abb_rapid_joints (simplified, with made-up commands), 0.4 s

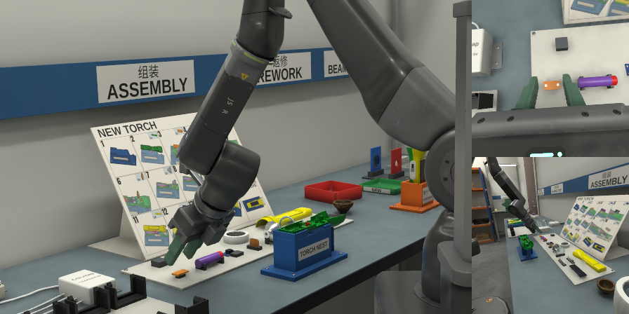R joints -67 48 98 57 -9 132, 332 468 851, 36 51 -78, 82 -57 0, 38. Torso joints 478. Base. Camera -919 222 1240, 98 11 -16, 10 -99 -4
MoveAbsJ [-66.5,48.0,98.4,57.0,-8.5,132.0], v10, fine, tool0;
g_MoveTo 38.3;
Set_torso [477.9];
Set_base [0.0,0.0,0.0];

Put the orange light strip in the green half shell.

MoveAbsJ [-66.5,48.3,98.1,57.2,-8.6,132.1], v10, fine, tool0;
